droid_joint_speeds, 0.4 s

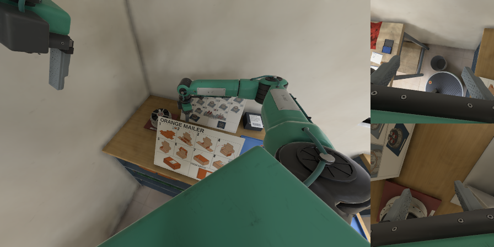R joints 75 52 -88 95 -101 81 148, 607 -318 151, 1 0 -100, -97 24 -1, 76. L joints 151 15 -106 106 134 -115 -66, 379 99 618, 10 59 -80, 64 -65 -40, 110. Torso joints 806. Base. Head -30 49. Camera 124 -41 714, 57 -33 -75, -50 -87 0

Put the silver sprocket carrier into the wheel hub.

[-0.13, 0.71, 0.00, 0.63, -0.04, -0.13, -0.44, 0.31, 0.00, 0.00, 0.00, 0.00, -0.01, 0.00, 0.00, 0.00, 0.000, 0.000, 0.000, 0.000, 0.00, 0.00]
